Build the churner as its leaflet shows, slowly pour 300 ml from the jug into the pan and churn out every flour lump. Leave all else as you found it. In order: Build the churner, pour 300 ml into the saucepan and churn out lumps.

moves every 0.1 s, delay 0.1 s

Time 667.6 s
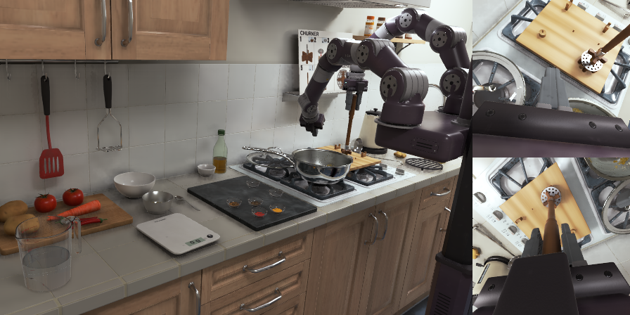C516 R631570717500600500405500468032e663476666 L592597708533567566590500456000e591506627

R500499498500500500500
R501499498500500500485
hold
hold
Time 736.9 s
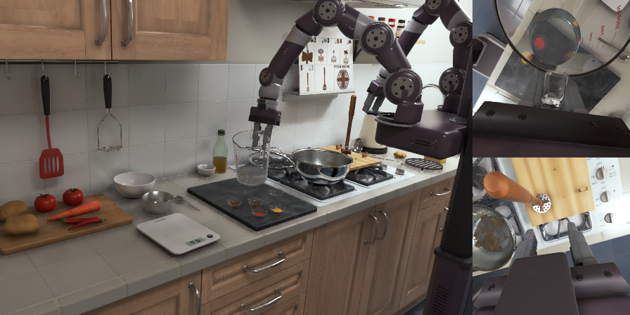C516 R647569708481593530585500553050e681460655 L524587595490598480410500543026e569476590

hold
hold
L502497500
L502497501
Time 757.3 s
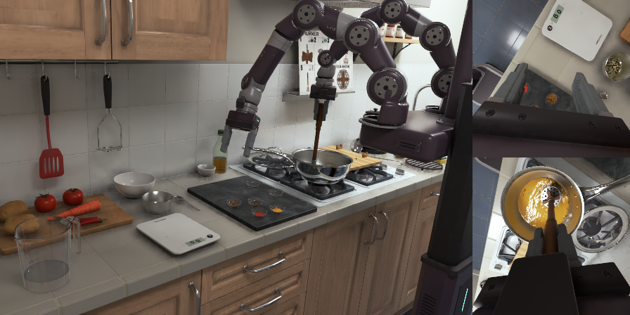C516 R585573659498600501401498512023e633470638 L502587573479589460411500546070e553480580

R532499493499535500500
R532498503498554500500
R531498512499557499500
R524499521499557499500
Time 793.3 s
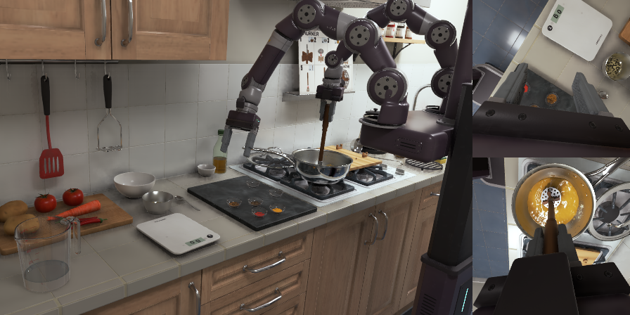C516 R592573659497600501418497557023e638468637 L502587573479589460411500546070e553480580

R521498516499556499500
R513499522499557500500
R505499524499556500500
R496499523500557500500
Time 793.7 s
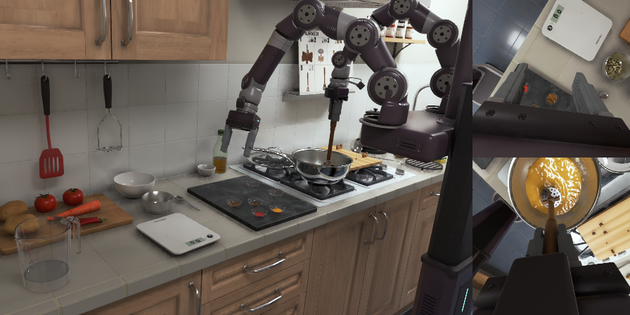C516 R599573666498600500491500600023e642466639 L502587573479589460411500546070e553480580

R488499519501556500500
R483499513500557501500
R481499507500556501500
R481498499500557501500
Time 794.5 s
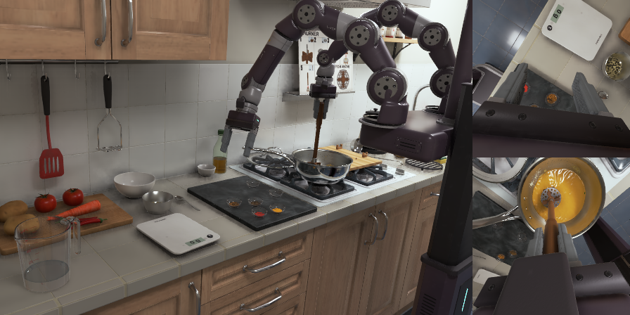C516 R586573669499600501600501493023e634472643 L502587573479589460411500546070e553480580

R516498475500557500500
R525498482499557500500
R530498491499549500500
R532499503499509500500
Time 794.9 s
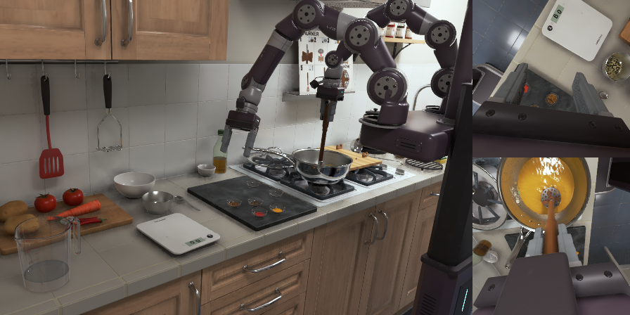C516 R592573659498600501560502420023e638468637 L502587573479589460411500546070e553480580

R529499515500466499500
R521499525500446499500
R510499532500442499500
R496499534501442500500
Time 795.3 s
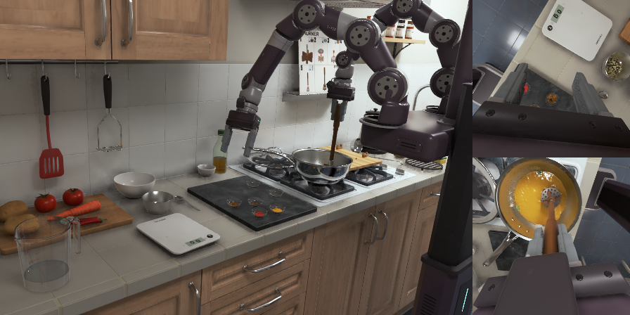C516 R603573666498600500590501457023e644465639 L503587573479589460411500546070e553480580

R483499532501443500500
R472499523501443500500
R464499511501443501500
R462499495501443502500
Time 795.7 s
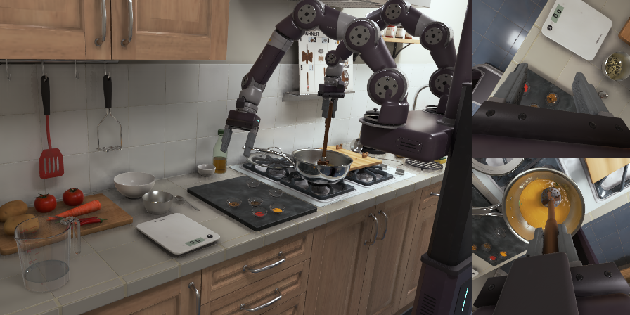C516 R592573679500600500586500552023e637472647 L502587573479589460411500546070e553480580

R466498480501443501500
R478498467501443501500
R491499459500443501500
R509498459500444500500
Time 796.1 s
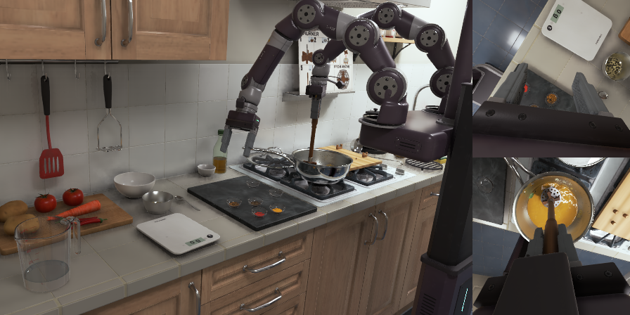C516 R581573669499600501526499597023e632474643 L502587573479589460411500546070e553480580

R523498464500444500500
R535499476500443500500
R543499489500443498500
R543499506500444498500
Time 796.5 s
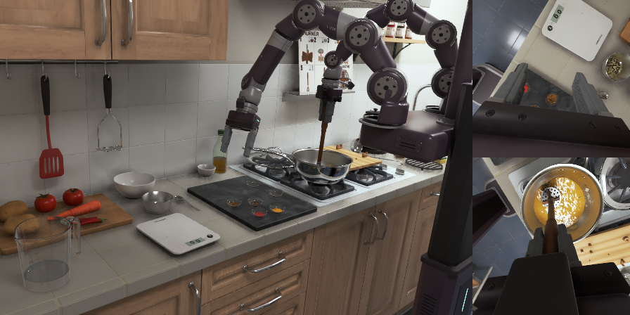C516 R591573655497600502443497582023e637468635 L502587573479589460411500546070e553480580

R538499520500443498500
R526499532500444499500
R513499540500451499500
R495499540501492499500
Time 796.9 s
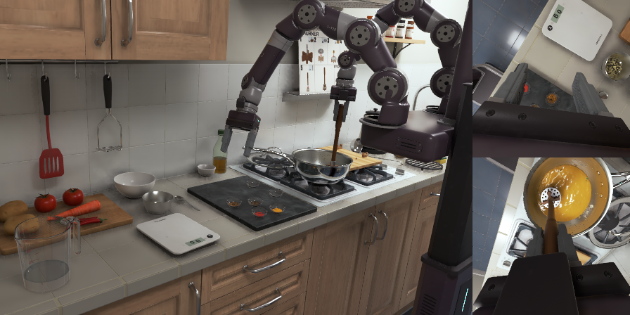C516 R605573667498600500400498503023e645465641 L502587573479589460411500546070e553480580

R480499535501535500500
R468499524501554500500
R461499511501557500500
R460499494501557501500
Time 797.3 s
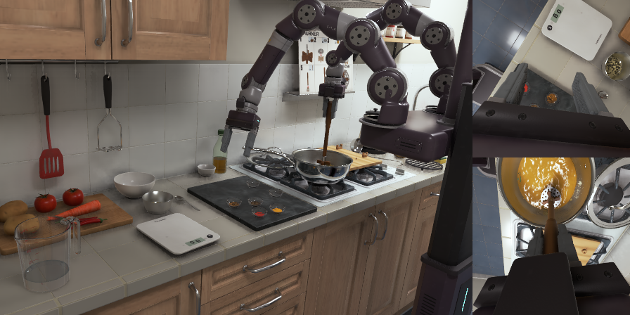C516 R595573678500600500417500556023e640470646 L502587573479589460411500546070e553480580

R465498481501558502500
R478498468501558502500
R492499461500557501500
R508499461499557501500
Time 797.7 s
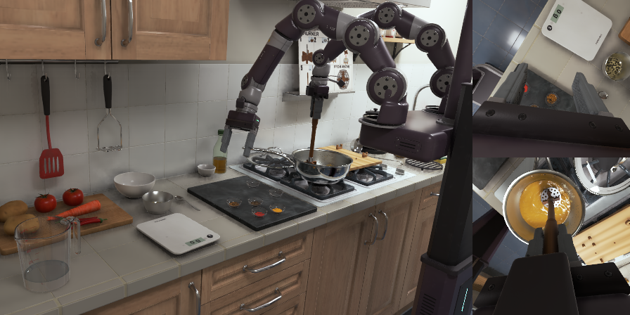C516 R581573669499600502490498599023e632474643 L502587573479589460411500546070e553480580

R520498468499553501500
R517498481499533501500
R508499494499512499500
hold
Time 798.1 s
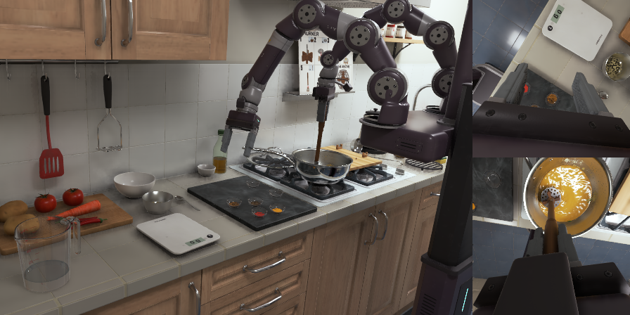C516 R586573657498600502549499587023e635470636 L503587573479589460411500546070e553480580

hold
hold
hold
R502498499
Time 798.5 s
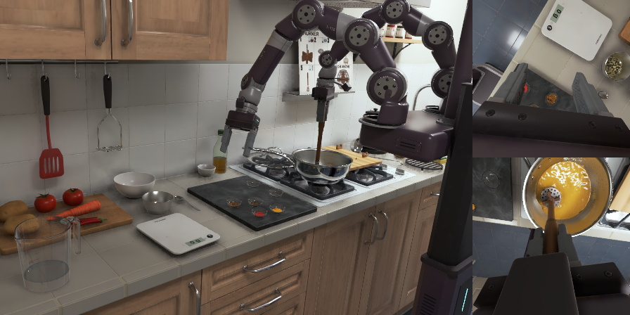C516 R585573657500600501550499587023e634470636 L502587573479589460411500546070e553480580

hold
R501499501499502501500
R492499511499519501500
R482498523499542501500
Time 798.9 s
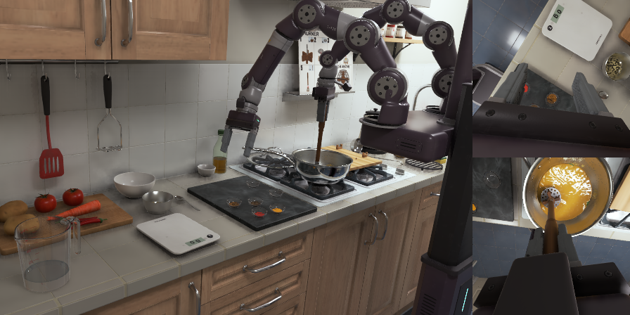C516 R585573658499600501554500584023e634470636 L502587573479589460411500546070e553480580

R485498533500554501500
R495498539501556501500
R511498539501557501500
R525498535501557502500
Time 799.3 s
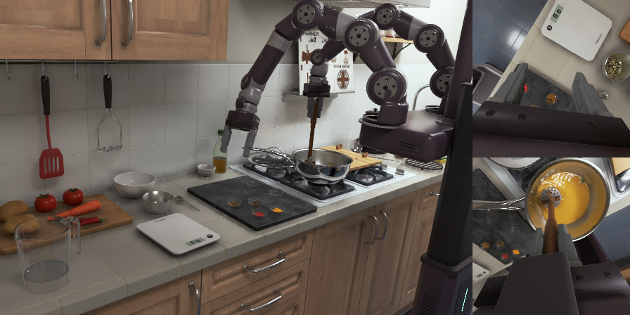C516 R581573673500600499598500519023e631475644 L502587573479589460411500546070e553480580

R536498524501556502500
R542499512502556500500
R543499496501556499500
R540499482500553498500
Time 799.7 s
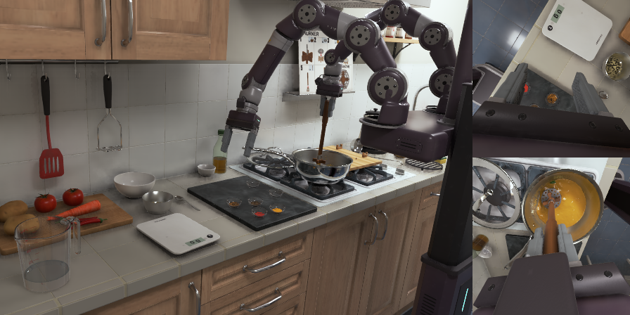C516 R597572681497600500577502437023e639471648 L503587573479589460411500546070e553480580

R531499470500517498500
R519499463500471498500
R504498460500448499500
R490498460500444499500
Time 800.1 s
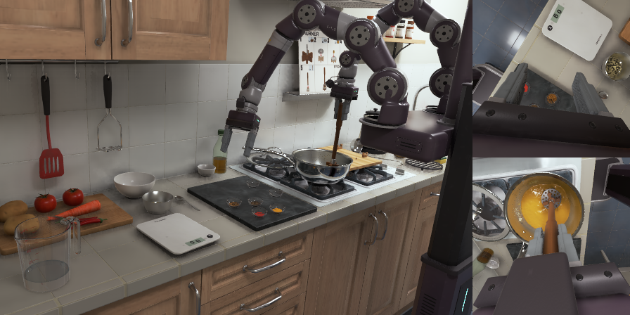C516 R606572667498600501576503435023e647464641 L503587573479589460411500546070e553480580

R476499467500442499500
R466499476500442499500
R460500489500442499500
R458500502499441500500
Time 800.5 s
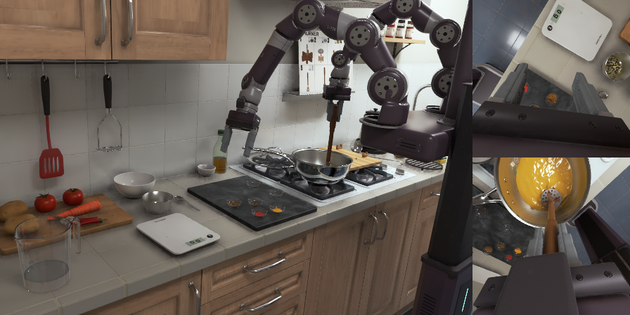C516 R594572655499600501599500516023e641465635 L502587573479589460411500546070e553480580

R464499516499442501500
R472499528500442502500
R485499536500441502500
R500498539501443501500
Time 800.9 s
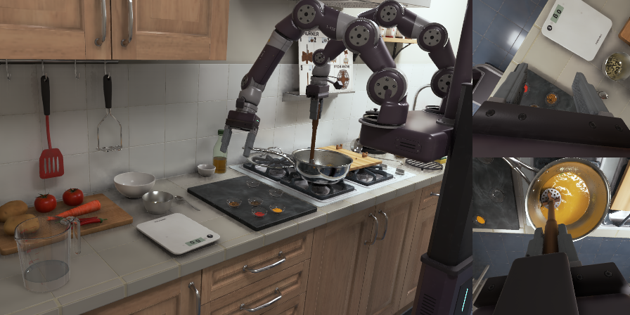C516 R580572665500600500550501586023e631473639 L502587573479589460411500546070e553480580

R514498536501443502500
R527499529501443501500
R537498519502443501500
R543498508502444500500
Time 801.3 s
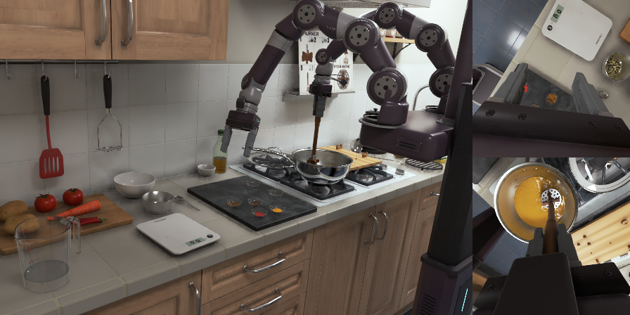C516 R588572679497600499466500594023e634474647 L502587573479589460411500546070e553480580

R542499493502444499500
R539499480503443498500
R530499468502443498500
R520500460501447497500
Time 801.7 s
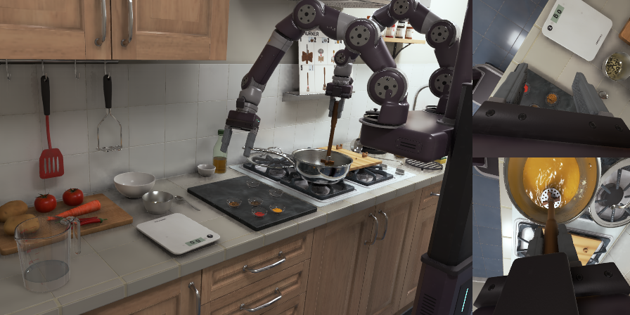C516 R604572673496600501407496535023e645466644 L502587573479589460411500546070e553480580

R503499459500482498500
R488499461498528498500
R473499469498551500500
R463499480499556501500
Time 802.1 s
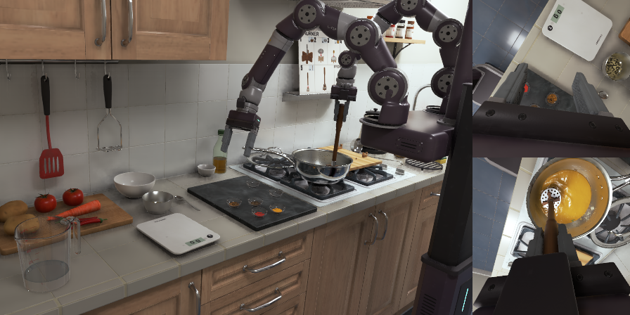C516 R602572657499600501405498532023e645463635 L503587573479589460411500546070e553480580

R459499493499558501500
R459499507499558501500
R465499522500558501500
R475499533500557502500
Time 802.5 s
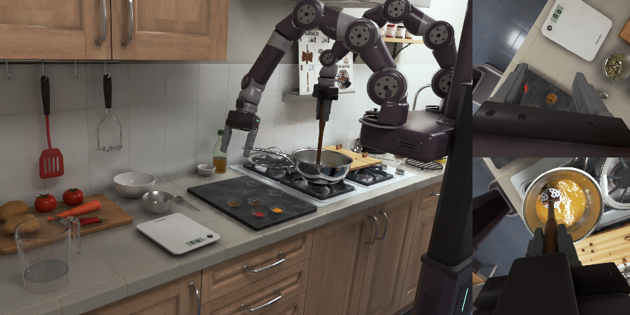C516 R584572657500600500464500593023e635469635 L502587573479589460411500546070e553480580

R489499539500558502500
R503499542500559501500
R517498538501558501500
R529498531500557500500
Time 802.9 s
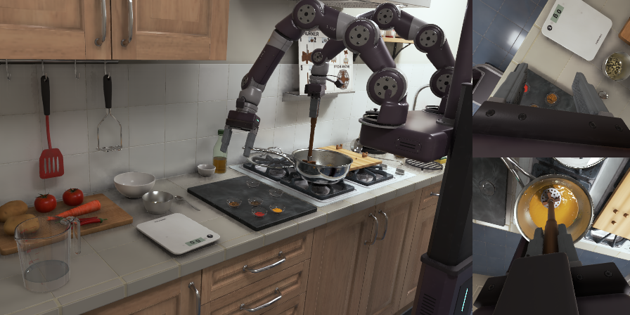C516 R581572674499600500548501588023e631475644 L502587573479589460411500546070e553480580

R538499519500557500500
R543499506501557500500
R543499491501558499500
R537499478499556498500
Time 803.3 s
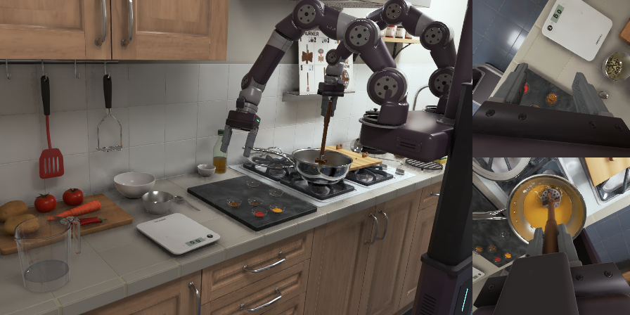C516 R598572680497600501598503518023e640470647 L502587573479589460411500546070e553480580

R526499467499555499500
R514498460499556499500
R499498458498557499500
R486499461498553500500
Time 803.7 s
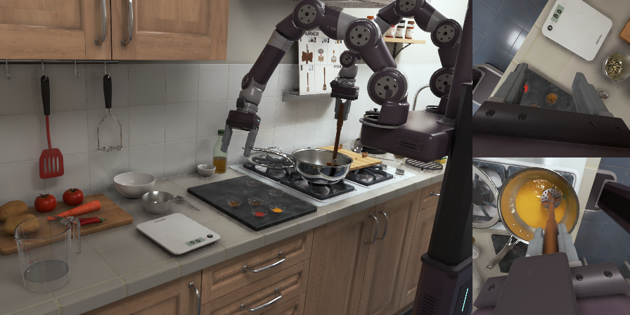C516 R606572665498600501578502437023e647464639 L503587573479589460411500546070e553480580

R473499471499518500500
R463499482500472500500
R458499497500448500500
R459499511500443501500
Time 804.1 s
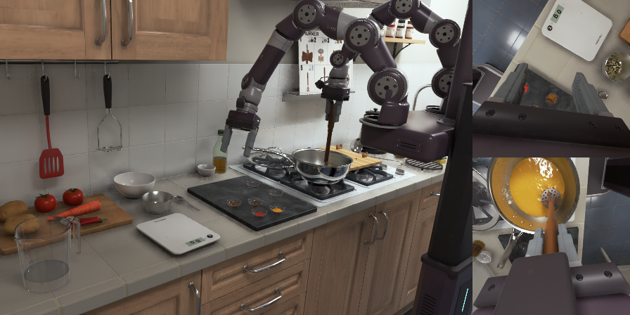C516 R593572655500600501576501435023e640466634 L502587573479589460411500546070e553480580

R466499524499442502500
R475499534500442502500
R490499539501442502500
R504499540501442502500
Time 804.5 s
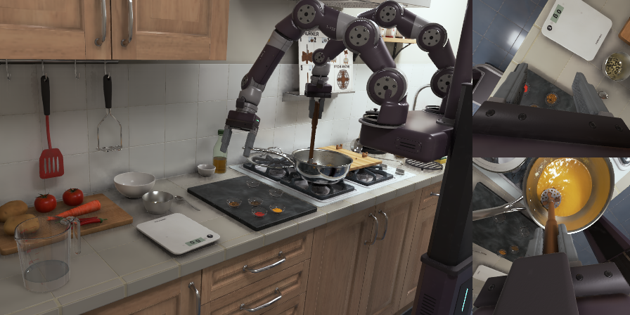C516 R580572667500600500599500515023e631473641 L502587573479589460411500546070e553480580

R518499534501441501500
R530499527502442501500
R538499513501444500500
R542499501502443499500
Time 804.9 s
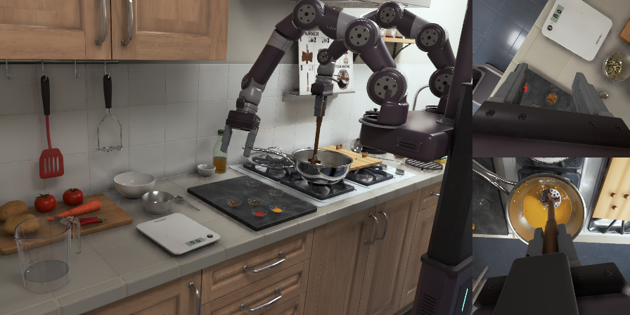C516 R590572680497600500551502586023e635474648 L502587573479589460411500546070e553480580

R540499485502443499500
R536499473502443498500
R525499463501442497500
R512500458500443497500
